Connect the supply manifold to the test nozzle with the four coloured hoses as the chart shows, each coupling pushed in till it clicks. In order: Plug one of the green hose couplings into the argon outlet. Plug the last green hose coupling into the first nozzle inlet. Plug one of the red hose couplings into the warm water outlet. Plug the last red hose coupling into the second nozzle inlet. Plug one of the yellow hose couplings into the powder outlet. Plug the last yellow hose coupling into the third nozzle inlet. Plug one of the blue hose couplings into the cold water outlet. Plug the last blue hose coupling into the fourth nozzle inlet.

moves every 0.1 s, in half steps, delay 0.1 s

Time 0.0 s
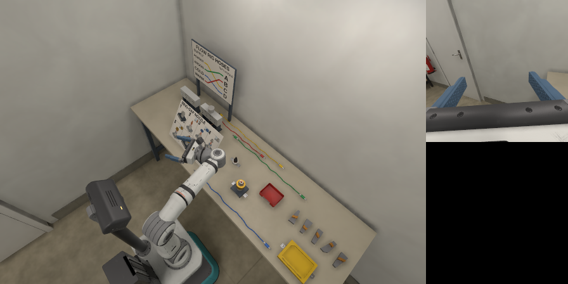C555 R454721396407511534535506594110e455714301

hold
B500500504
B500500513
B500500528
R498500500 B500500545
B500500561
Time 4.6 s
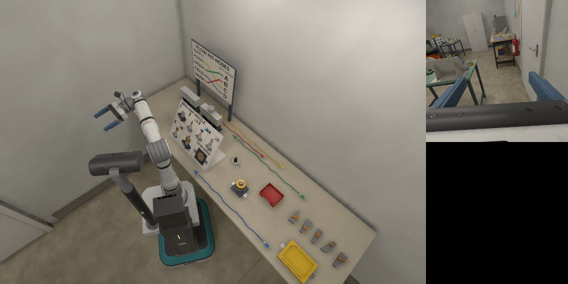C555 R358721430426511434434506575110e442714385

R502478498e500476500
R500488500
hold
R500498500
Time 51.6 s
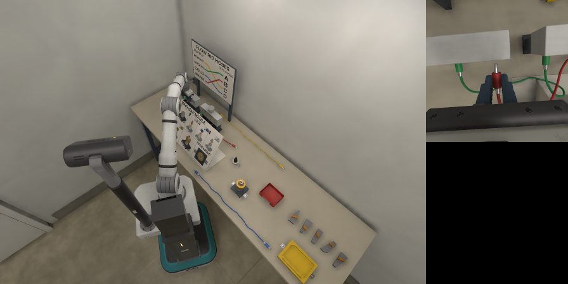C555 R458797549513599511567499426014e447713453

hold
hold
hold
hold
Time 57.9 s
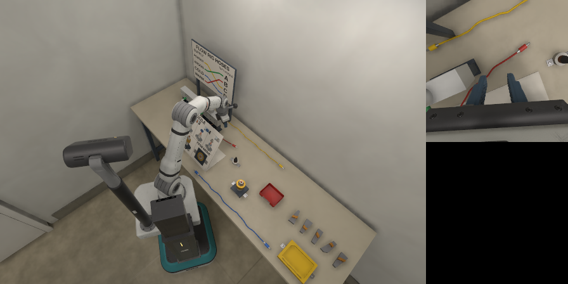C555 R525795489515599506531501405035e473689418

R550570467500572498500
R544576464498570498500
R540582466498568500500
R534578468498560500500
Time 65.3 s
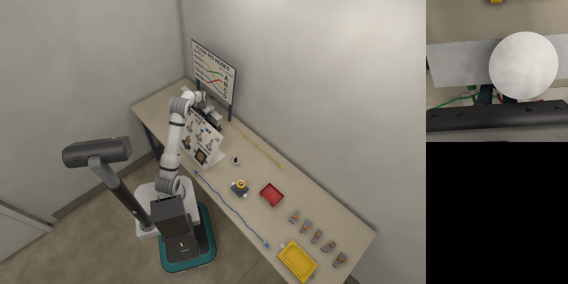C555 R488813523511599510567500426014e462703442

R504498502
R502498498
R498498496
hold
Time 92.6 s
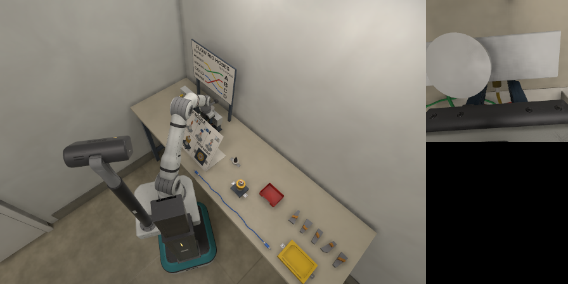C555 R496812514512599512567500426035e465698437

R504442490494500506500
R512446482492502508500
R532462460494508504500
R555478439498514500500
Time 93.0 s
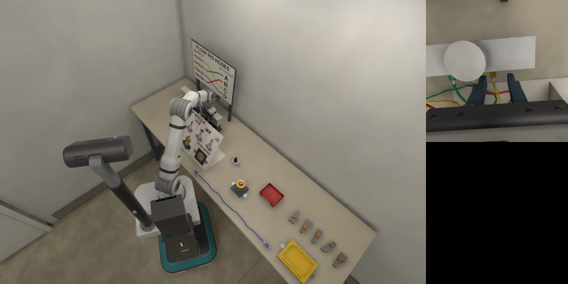C555 R498801511508599507566500425035e465695432

R573490417498518500500
R581498407498522498500
R585500403498524498500
R585500401498526498500
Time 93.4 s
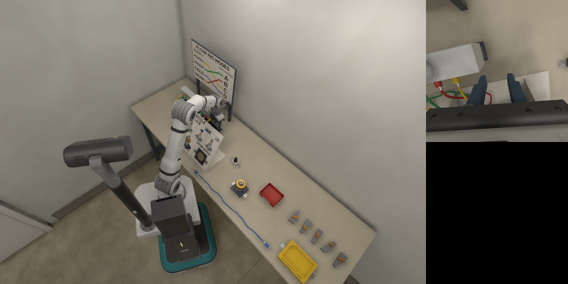C555 R514799492510599505554499416035e469690423

R585500401498526496500
R581500399498526496500
R573498395498526496500
R565500389498526496500
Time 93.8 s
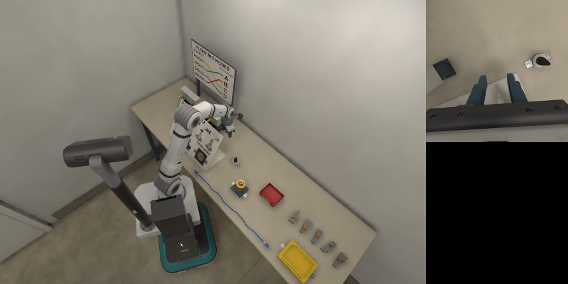C555 R531799470512599502537497407035e475686412

R553500383498526496500
R543502378498526496500
R539500374498528496500
R537500374498528496500
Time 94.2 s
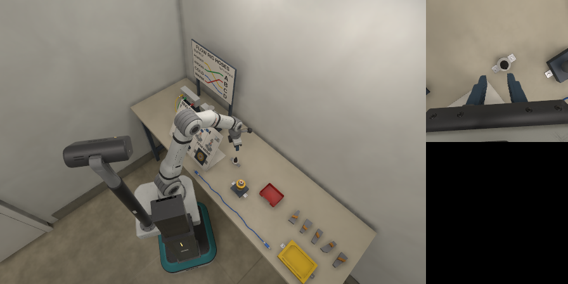C555 R542799444514599499518496402035e477683401

R535502374498528496500
R535502376498530496500
R537500374498530494500
R539500374500532494500
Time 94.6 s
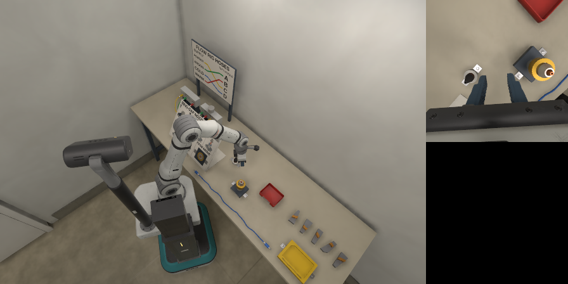C555 R550799416516599495496496400035e477681391

R537500374500532494500
R537500376498530492500
R537500376498530492500
R537500374498532492500
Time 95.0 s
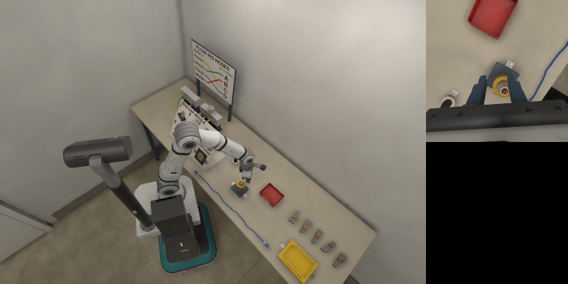C555 R558799389519598492473497404035e478680382

R539502372498530490500
R539500374498530490500
R537498374496528490500
R537500374496526490500
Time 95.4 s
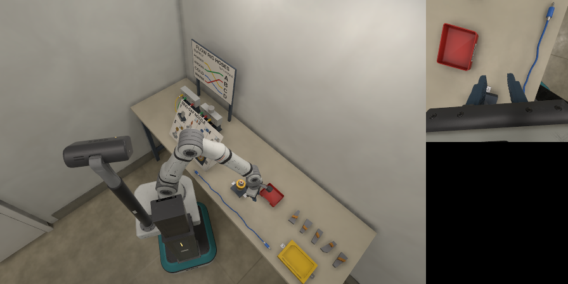C555 R566800361523596486451500413035e482681373

R539502374496526488500
R539504374496526488500
R539520378496522492500
R537542386496520496500
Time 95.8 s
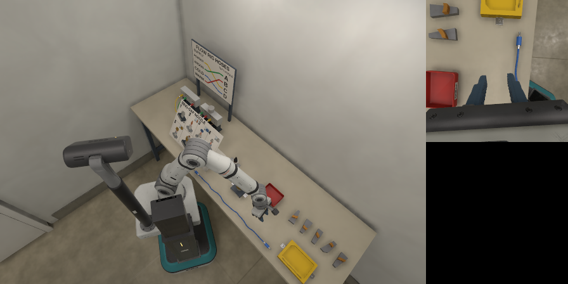C555 R573801334527594480435502424035e487684364

R533570406498516500500
R529586428500512504500
R523586446500508506500
R518574460500506504500
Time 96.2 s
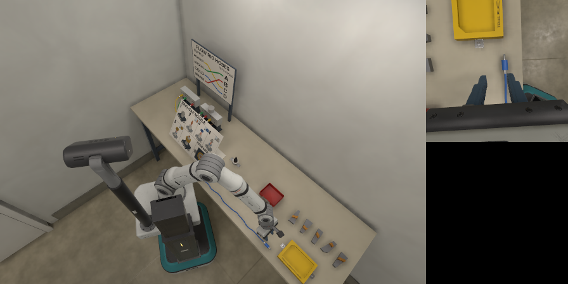C555 R580816315523595477428501431035e501694353

R512556474500504502500
R508538484
R504520492500500500500
R502506496
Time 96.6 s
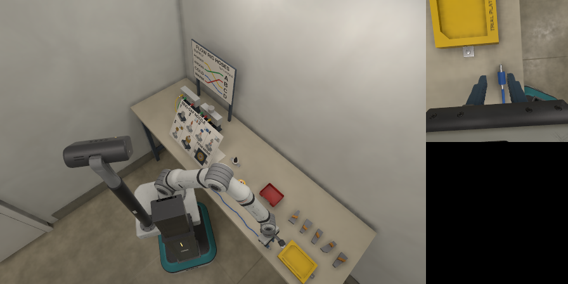C555 R582827309521595477426500433035e510703348

hold
hold
R492510498500498500500
R484522498500496500500
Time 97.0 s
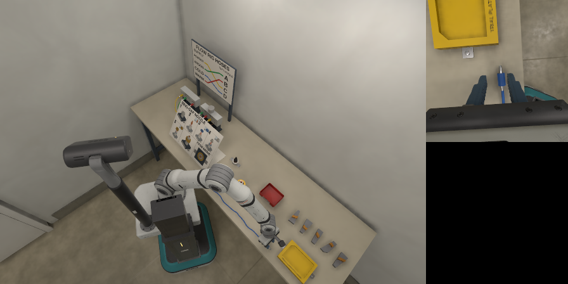C555 R582828309521595477426500433035e510704347

R486528498
R494526500
R498524500
R500522500
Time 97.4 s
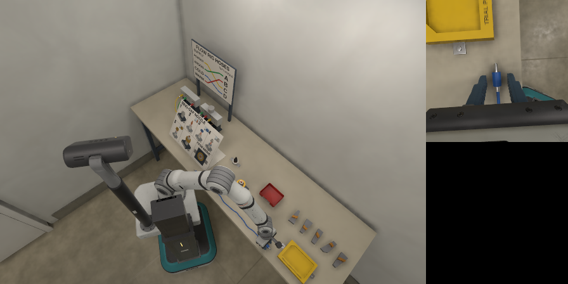C555 R580834309521595477427500432035e512706346

R500514500
hold
R500504500500500500465
hold
hold
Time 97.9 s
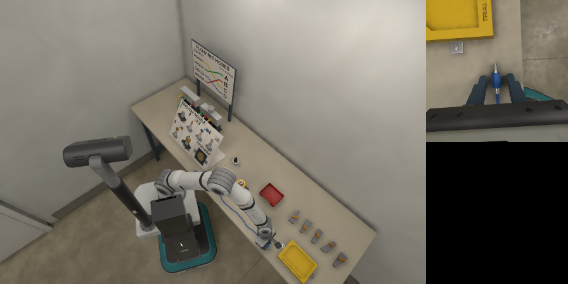C555 R579836308521595477427500432035e513707345

hold
hold
hold
hold
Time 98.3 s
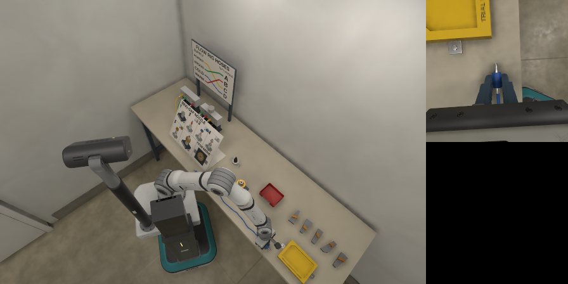C555 R579836308521595477427500432015e513707345

hold
hold
hold
R500480506
R498452510498500500500
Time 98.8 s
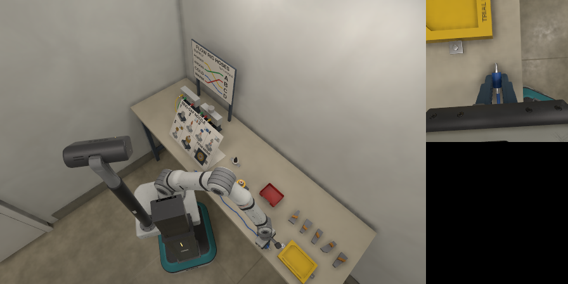C555 R579836308521595477427500432014e513707345

R494418512494502498500
R492398516490506496500
R490382518484508494500
R488376522480508494500
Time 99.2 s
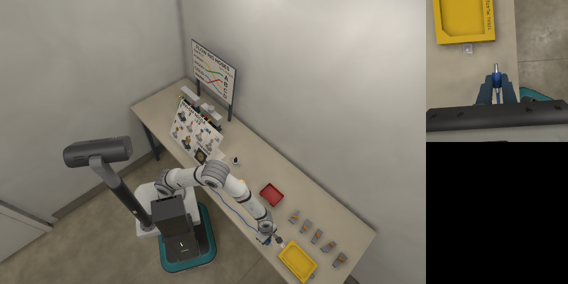C555 R578820311523594473426499433014e505698351

R486374524480510492500
R486374526478510490500
R486374528476510488500
R486374532476510484500
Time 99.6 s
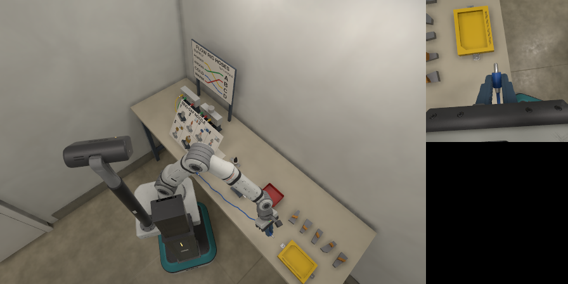C555 R576792316526586457421494439014e488685362

R484376534476510480500
R478378536478508478500
R476380542480506476500
R472382546482502478500
